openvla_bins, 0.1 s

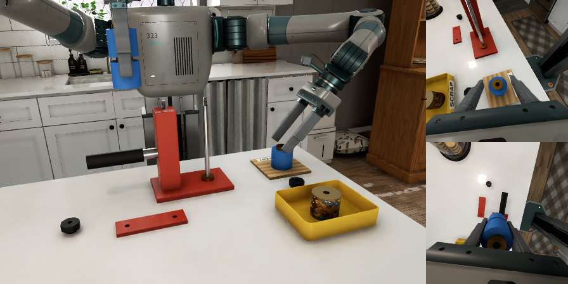R -173 -145 652, 2 94 35, -30 -33 89, 56. L 180 -1 867, -59 78 21, -13 -35 93, 78. Base. Camera 388, -2 -94 -35

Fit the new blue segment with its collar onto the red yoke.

128 128 128 128 128 128 90 128 132 130 128 128 128 155 128 128 128
